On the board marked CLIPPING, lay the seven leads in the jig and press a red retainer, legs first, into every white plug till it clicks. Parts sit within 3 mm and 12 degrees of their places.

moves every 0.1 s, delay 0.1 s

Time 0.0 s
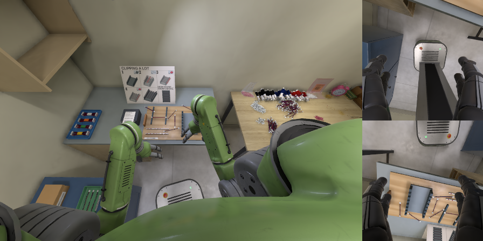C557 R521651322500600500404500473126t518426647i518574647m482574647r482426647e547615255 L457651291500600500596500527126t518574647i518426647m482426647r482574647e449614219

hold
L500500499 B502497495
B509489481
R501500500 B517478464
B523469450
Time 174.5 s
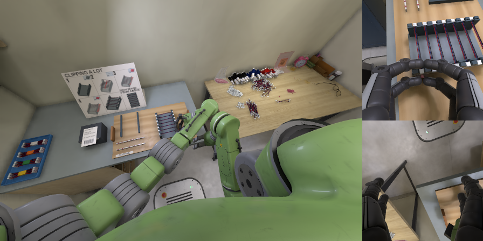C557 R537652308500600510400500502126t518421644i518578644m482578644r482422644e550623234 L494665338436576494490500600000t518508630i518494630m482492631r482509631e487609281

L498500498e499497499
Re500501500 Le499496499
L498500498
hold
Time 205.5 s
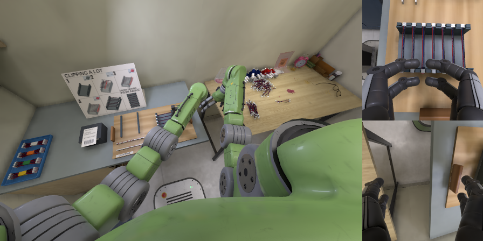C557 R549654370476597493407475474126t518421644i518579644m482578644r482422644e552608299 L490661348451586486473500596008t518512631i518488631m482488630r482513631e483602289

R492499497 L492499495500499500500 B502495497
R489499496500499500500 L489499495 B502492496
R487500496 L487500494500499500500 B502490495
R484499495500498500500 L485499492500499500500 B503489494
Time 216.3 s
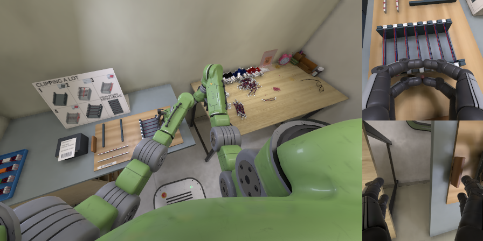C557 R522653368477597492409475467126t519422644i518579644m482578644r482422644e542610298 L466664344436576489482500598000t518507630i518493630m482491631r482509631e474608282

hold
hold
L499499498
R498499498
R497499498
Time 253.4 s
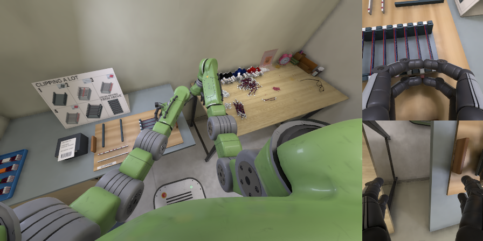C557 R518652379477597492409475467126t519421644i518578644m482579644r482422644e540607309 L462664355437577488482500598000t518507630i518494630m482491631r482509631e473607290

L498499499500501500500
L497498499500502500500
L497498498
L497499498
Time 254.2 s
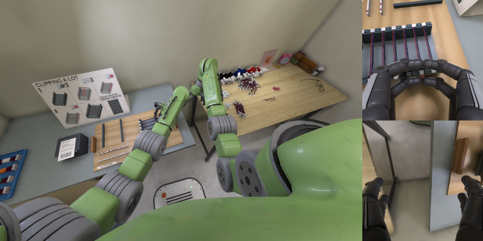C557 R518652379477597492409475467126t519421644i518578644m482579644r482422644e540607309 L461664355436576489484501599000t518507630i518494630m482491631r482509631e473608290

hold
L499499498
hold
hold
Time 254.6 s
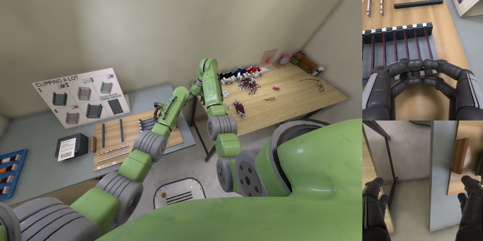C557 R518652379477597492409475467126t519421644i518578644m482579644r482422644e540607309 L460664354436576489484500599000t518507630i518494630m482491631r482509631e472608289

L498500498502495495500
L497500498503491490500
L496499497503489489500
L496499498502490490500
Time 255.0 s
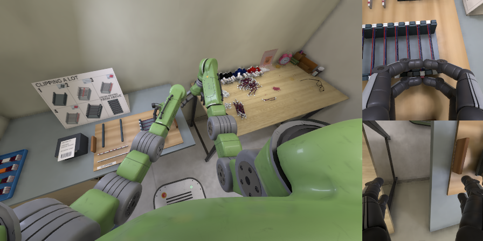C557 R518652379477597492409475467126t519421644i518578644m482579644r482422644e540607309 L460664354445582487476499597000t518507630i518494630m482491631r482509631e470608289

L497500498501493493500
hold
hold
hold
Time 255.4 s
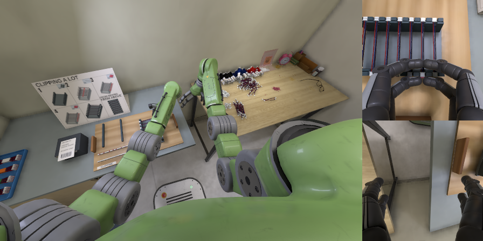C557 R518652379477597492409475467126t519421644i518578644m482579644r482422644e540607309 L460665354453587484468500595000t518507630i518494630m482491631r482509631e467608290

hold
L499499499
Lt500500499i500501499m500503498r500497498
Lt500502500i500498500m500500499r500500499
Lt500504500i500495500m500497499r500503499
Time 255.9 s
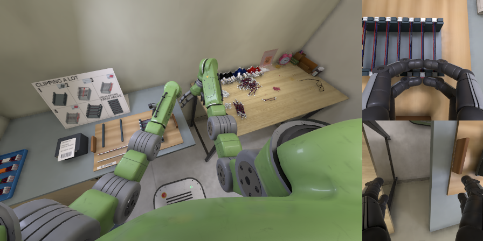C557 R518652379477597492409475467126t519421644i518578644m482579644r482422644e540607309 L460665354453587483468500595000t518508630i518494630m482491631r482509631e467608290

Lt500504501i500494501m500496500r500504500
R495499497 L501495499
R488500494501500499500 L503488499
R477500490501499497500 L498485493i500499500
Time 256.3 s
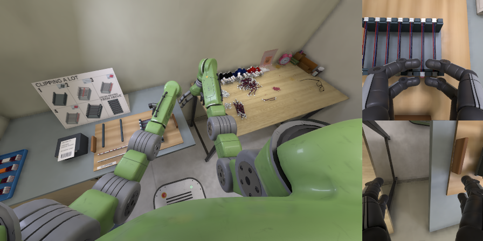C557 R517652379477597492409475467126t519421644i518578644m482579644r482422644e540607308 L460663354453587483468500595007t518512630i518488631m482488631r482512631e467608290

R466501486501498495500 L485487480
R457502483502498495500 L473493467
R450502481503498495500 L467497460
R448502480503498495500 L464499457
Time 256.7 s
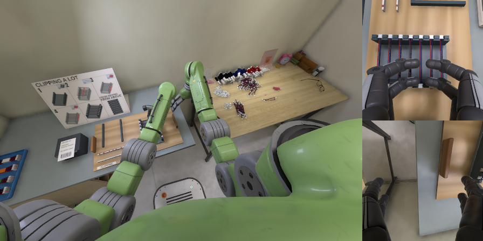C557 R501654373484598494408482465126t519421644i518578644m482578644r482422644e533609305 L453659344453587485468500595008t518512631i518488631m482488631r482512631e464608281

R448503480502498495500 L464500457
R448503480502498495500e485502498 L464504457499499500500e482504458
R448503480502498495500 L465509458
R448503481502498495500 L466513459499499500500
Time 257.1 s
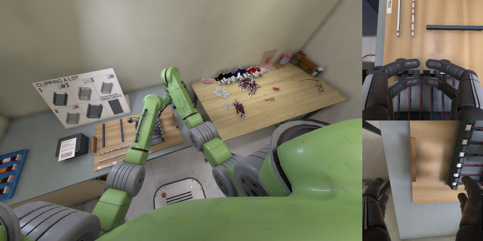C557 R479656365492600497408491461126t519421644i518578644m482579644r482422644e523612301 L438661326454587485468500595008t518512631i518488631m482488631r482512631e456613262

R448503480502498495500 L466516459
R449502481502498496500 L467516461500499500500
R451502481502498498500 L471516464
R462508485501499499500 L478513471
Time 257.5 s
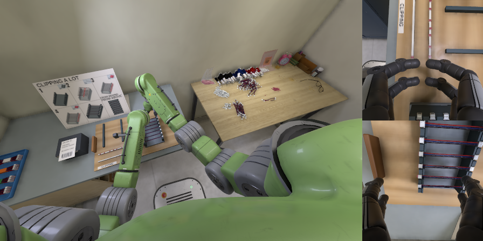C557 R457657357500600500409500458126t519421644i518578644m482579644r482422644e509610301 L424667310455588485467499594008t518512631i518488631m482488631r482512631e451618244

R478516491 L485511480
R491518496 L491507488
R498514499
R501507500
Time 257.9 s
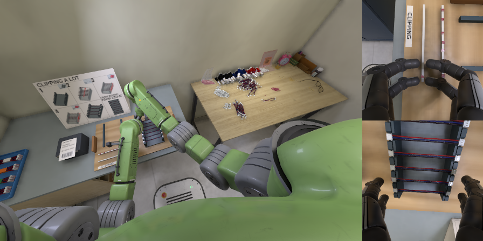C557 R448664353501600500409501458126t519421644i518578644m482579644r482422644e503610300 L418672302455588484467500594008t518512631i518488631m482488631r482512631e451621235

hold
hold
hold
hold
hold
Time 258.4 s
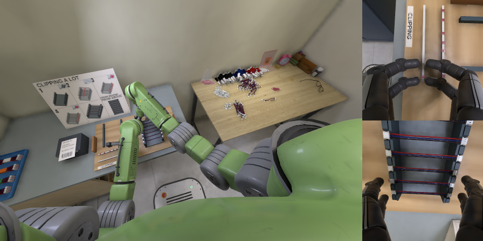C557 R448665353500600500409500458126t519421644i518578644m482579644r482422644e503611300 L418672302455588484467500594008t518512631i518488631m482488631r482512631e450621235

R503500500 L502500500
hold
L502499500
hold
L501499499
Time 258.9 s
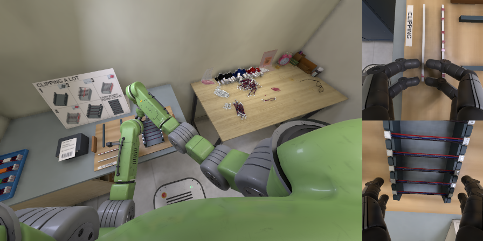C557 R448665353500600500409500458126t519421644i518578644m482579644r482422644e503612300 L419672302455588484467500594008t518512631i518488631m482488631r482512631e450621235

Rt500506502i500498501
Rt500512503i500493503m500494503r500506503 L501501499
Rt500514502i500488503m500490503r500510503 L501502500
Rt500507500m500490502r500510502 L500503500
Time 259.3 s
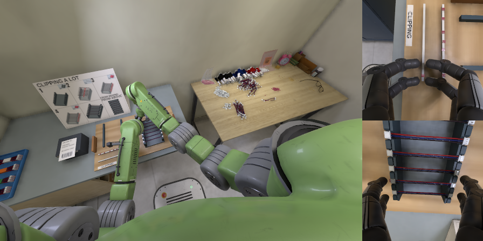C557 R448665353500600500409500458126t519430646i518575646m482576645r482424645e503612300 L419672302455588484467500594008t518512631i518488631m482488631r482512631e450622235

Rt500502500i500493500m500493501r500507501 L500503500
Rt500489498i500501500m500495500r500505500 L501502499
Rm500495500r500505500 L501500499
Rt500495500i500497501m500499501r500501501
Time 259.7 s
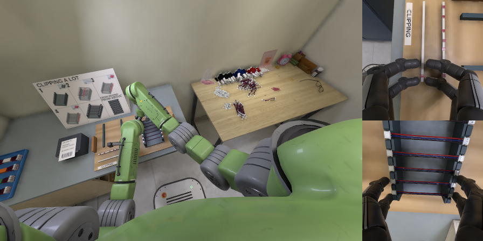C557 R448665353500600500409500458126t519428646i518569646m482566646r482433646e503612300 L419673302455588484467500594008t518512631i518488631m482488631r482512631e450622235

Rt500512504i500487503m500490503r500510503
Rt500522505i500473503m500475504r500525504
Rt500530504i500459502m500460501r500540502
Rt500527503i500456501m500457500r500545501
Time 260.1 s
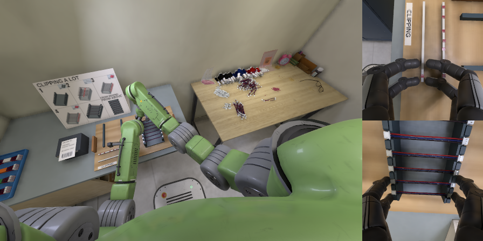C557 R448665353500600500409500458116t519434648i518566647m482564648r482434647e503612300 L419673303455588484467500594008t518512631i518488631m482488631r482512631e451622235

hold
Ri500456500r500545500
hold
Rt499519502i500464502m500466501r500536502 Lt500497500i500502500m500502500r500498500
Rt500507501i500487502m500487502r500514502 Lt500495500i500505500m500505500r500495500
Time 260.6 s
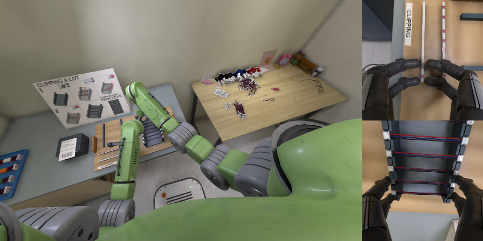C557 R448665353500600500409500459114t519436649i518565647m482563648r482434647e503612300 L419673303455588484467500594008t518512631i518488631m482488631r482512631e451622235

Rt500499500i500501500m500501500r500499500 Lt500495500m500505500r500495500
Ri500501500m500501500r500499500 Lt500496500i500505500m500505500r500495500
Rt500499501i500501501m500501501r500498501 Lt500496500i500505500m500505500r500495500
Rt500498501i500501501m500501501r500498501 Lt500500499i500503498m500503498r500497498
